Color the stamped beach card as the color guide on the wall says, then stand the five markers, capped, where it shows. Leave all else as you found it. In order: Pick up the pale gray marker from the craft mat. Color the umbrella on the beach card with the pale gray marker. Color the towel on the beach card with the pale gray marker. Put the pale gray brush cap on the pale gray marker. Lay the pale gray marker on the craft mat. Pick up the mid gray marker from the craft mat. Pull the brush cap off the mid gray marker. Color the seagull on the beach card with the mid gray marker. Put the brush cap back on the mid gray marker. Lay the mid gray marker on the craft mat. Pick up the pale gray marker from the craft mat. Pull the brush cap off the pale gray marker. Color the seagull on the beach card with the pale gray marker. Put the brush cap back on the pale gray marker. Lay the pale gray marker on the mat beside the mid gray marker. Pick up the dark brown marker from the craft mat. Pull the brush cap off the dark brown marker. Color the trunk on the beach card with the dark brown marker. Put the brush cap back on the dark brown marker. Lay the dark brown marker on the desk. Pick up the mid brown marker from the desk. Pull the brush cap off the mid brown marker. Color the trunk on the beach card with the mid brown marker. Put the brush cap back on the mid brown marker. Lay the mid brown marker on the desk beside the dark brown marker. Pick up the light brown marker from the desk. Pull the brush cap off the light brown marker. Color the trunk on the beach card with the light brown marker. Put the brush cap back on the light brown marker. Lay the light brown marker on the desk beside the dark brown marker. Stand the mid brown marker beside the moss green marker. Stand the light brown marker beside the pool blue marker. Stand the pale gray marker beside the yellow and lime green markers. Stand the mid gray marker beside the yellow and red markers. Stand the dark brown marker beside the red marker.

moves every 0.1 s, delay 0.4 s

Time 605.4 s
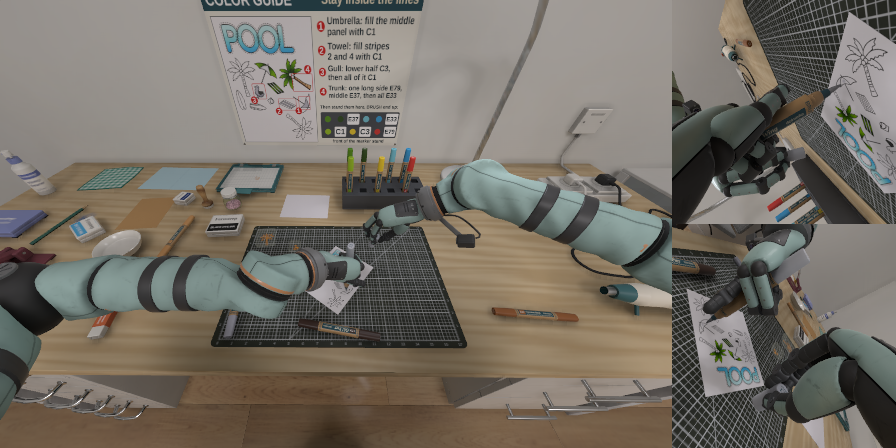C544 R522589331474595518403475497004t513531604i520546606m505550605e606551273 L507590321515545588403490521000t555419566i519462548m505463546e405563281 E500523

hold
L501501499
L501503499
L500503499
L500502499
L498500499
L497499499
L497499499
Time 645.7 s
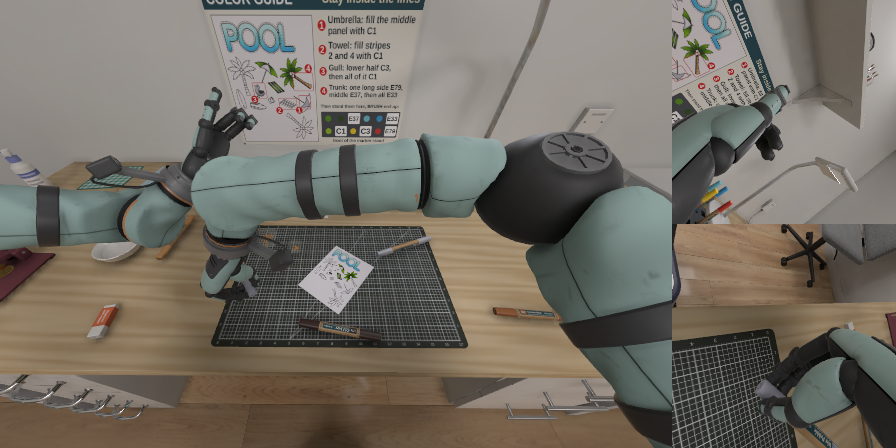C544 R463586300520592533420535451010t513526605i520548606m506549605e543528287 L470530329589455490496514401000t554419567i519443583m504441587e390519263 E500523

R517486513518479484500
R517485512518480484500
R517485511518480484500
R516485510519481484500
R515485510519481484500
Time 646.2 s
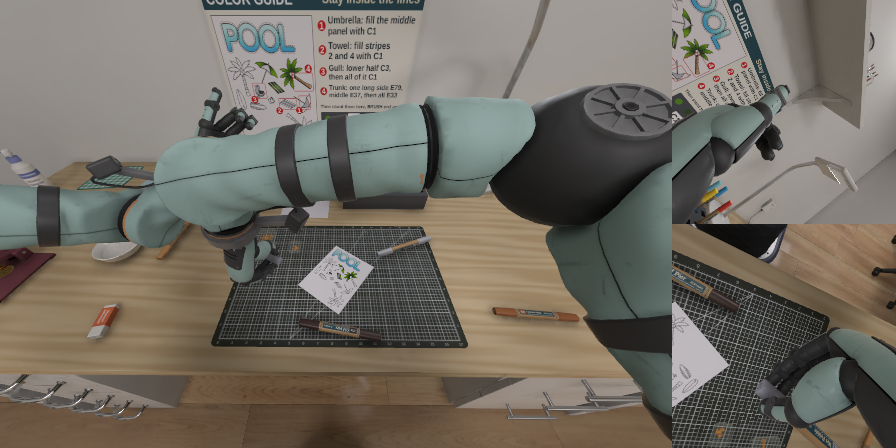C544 R473578309522569569460571442010t513526605i520548606m506549605e541519284 L470530329589455490496515401000t554419567i519443583m504441587e390519263 E500523

R515485510519481484500
R515484510519482484500
R514483509519483483500
R513484508519483482500e507492497
R512483508519484482500
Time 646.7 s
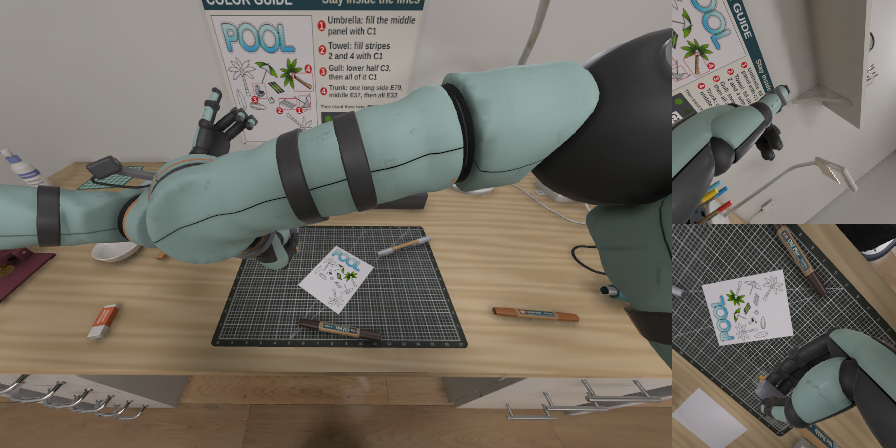C544 R481569317506535593504593465010t513526605i520548606m506549605e543513282 L470530329589455490496515401000t554419567i519443583m504441587e390519263 E500523

R512483508519484482500 L504501498
R512482508519484482500 L508506498501498501500
R511482507518484481500 L515512498501495502500
R510481506518485479500 L521517498500492502500
R509480506518486479500 L529522500499489501500
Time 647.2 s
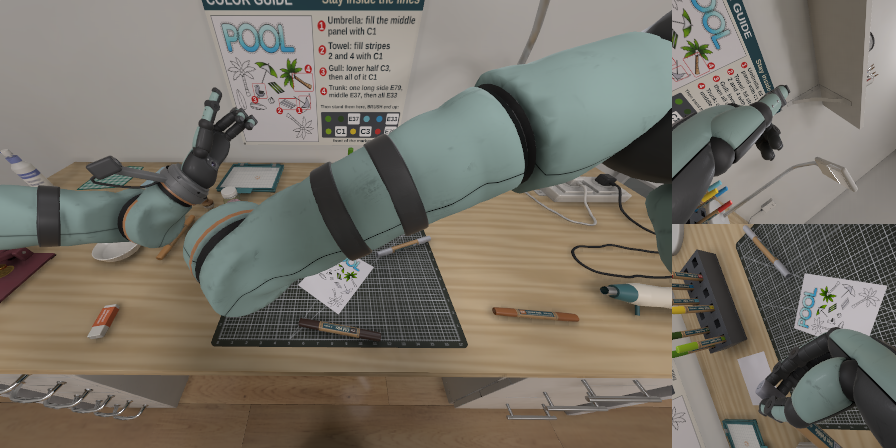C544 R486560322482504598538592503010t513526605i520548606m506549605e548507280 L470530329589455490496515401000t554419567i519443583m504441587e390519263 E500523

R508480505517485479500 L534525502498487501500
R507479504516485478500 L532523504498487500500e527515527
R506478503515486478500 L527517503498489499500
R504478502514487478500 L519511502498492499500
R503479501513487478500 L511506500498495500500
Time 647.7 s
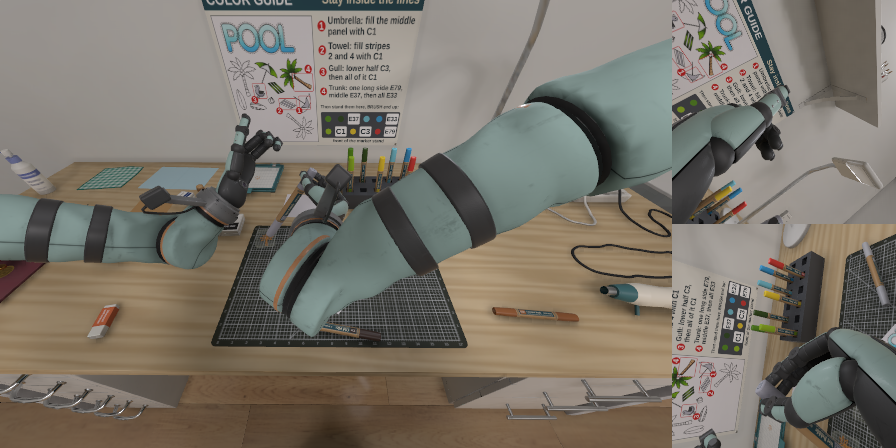C544 R491549327448484584563559550010t513526605i520548606m506549605e556505279 L482540330590457502510514402000t554419567i519443583m504441587e395522270 E500523

R502481500511489480500 L505502499
R502485500508492485500
R501489500505495490500
R500493500503497494500
R500496499502498497500e504503501
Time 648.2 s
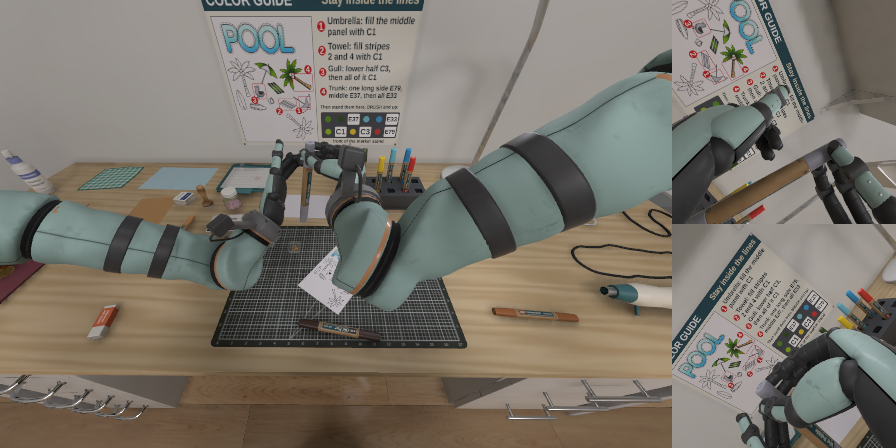C544 R492538328423493563562515577010t513526605i520548606m506549605e568500275 L492548332588456518525511404000t554419567i519443583m504441587e405529280 E500523

L500498499
R501498499m499492496
hold
hold
hold
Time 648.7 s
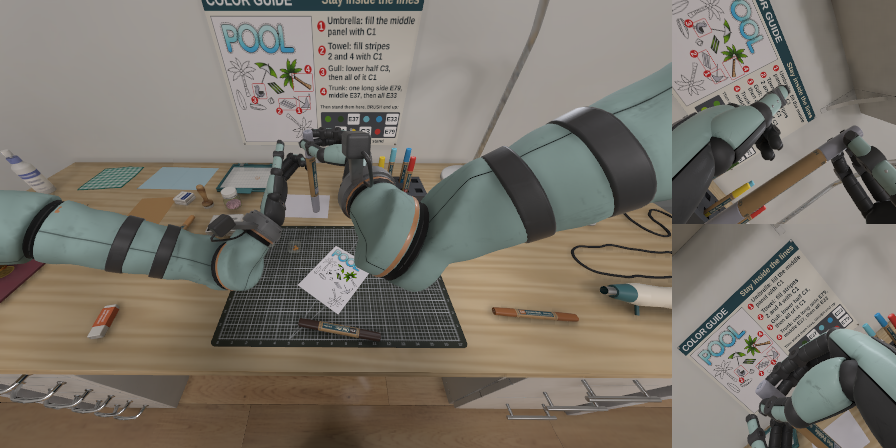C544 R492535328418500557557500582010t513526605i520548606m506549605e572496271 L492548332588457518525511404000t554419567i519443583m504441587e406529280 E500523

hold
L504499498
L508499497501500499500
L513500494
L517500493501500499500
L517500493
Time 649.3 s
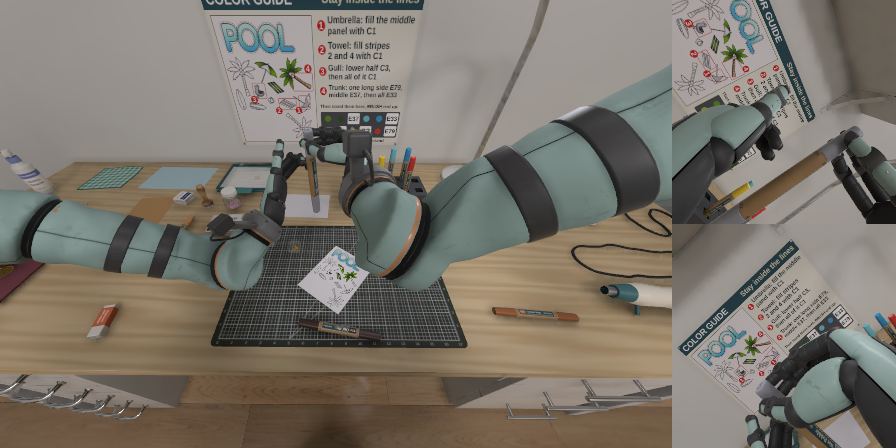C544 R492535328418500557557500582010t513526605i520548606m505549605e573496271 L492548332588457518525511404000t554419567i519443583m504441587e405529280 E500523

L514499493
L511498495e511501505
L507498496
L504499497
hold
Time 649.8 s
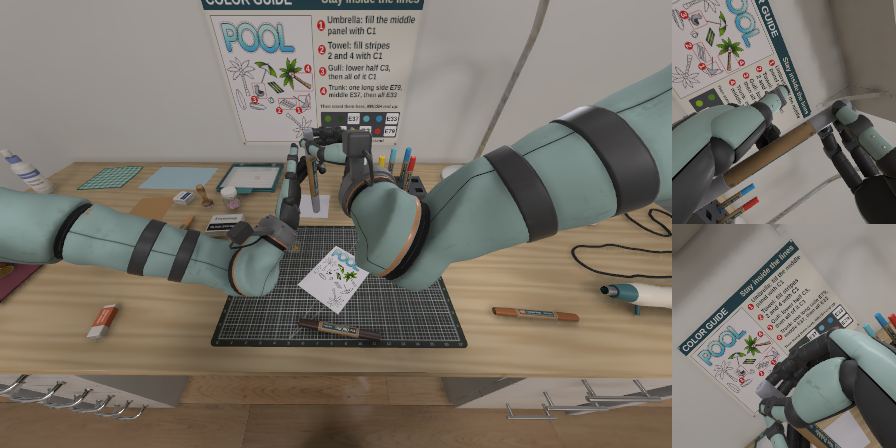C544 R492535328418500557557500582010t513526605i520548606m505549605e572496271 L499548329588455518525512404000t554419567i519443583m504441587e410532283 E500523

hold
Li500504496m500505495
Li500507492m500509491
Li500507492m500508491
Li500506492m500507491
Li500505492m500506491
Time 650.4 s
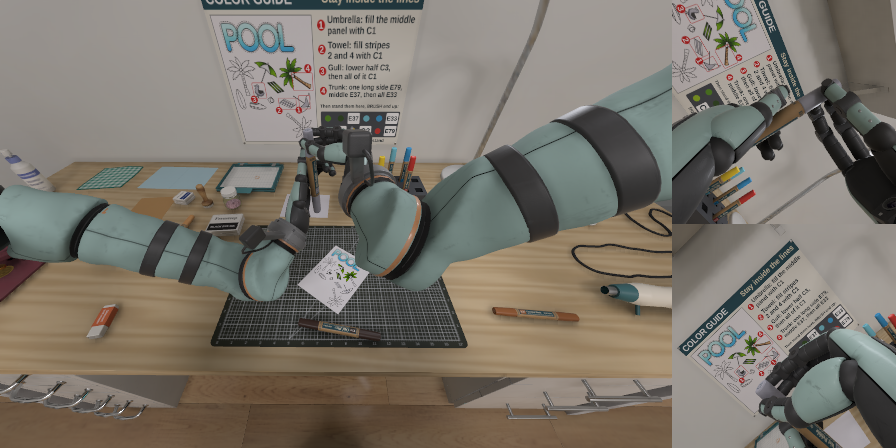C544 R492535328418500557557500582010t513526605i520548606m505549605e573496271 L502548328588455518525511404000t554419567i519443583m504441587e413532284 E500523

Li500505491m500506490
Li500505491m500506490
Li500505491m500505490
Li501500500m500501497
Lt499500500i500500499m500500499
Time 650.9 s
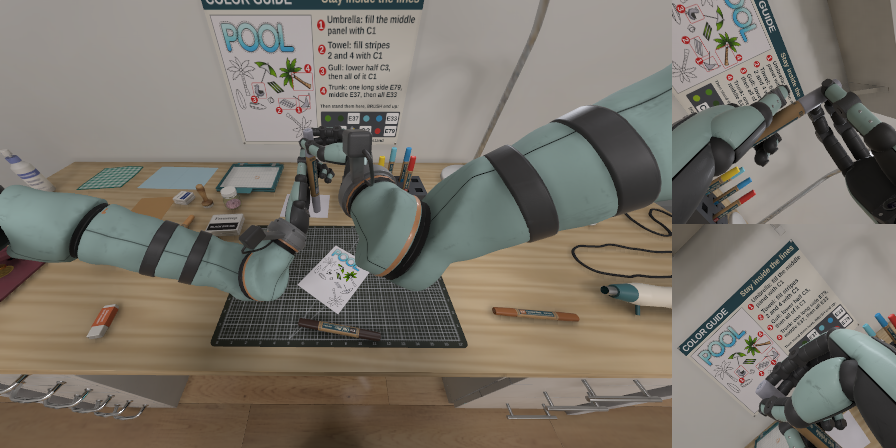C544 R492535328418500557557500582010t513526605i520548606m505549605e573496271 L502548328588455518525511404000t554419567i519451573m504451575e413532284 E500523

Li500500498m500500498
Lt498499500i499501497
Lt497498499i500500497
Lt496498499i500501497m500500497
Lm500500497
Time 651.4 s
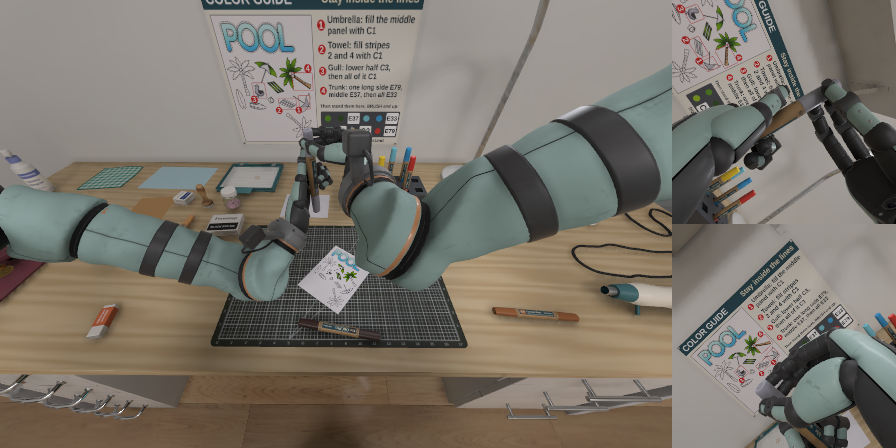C544 R492535328418500557557500582010t513526605i520548606m505549605e572496271 L502548328588455518525511404000t554419567i520457564m504457564e413532284 E500523

Lt497499500i500500497m500500497
Lt497499500i500500497m500500497
Li500500497m500500497
Li500500497m500500496
Lt498500500i500500497
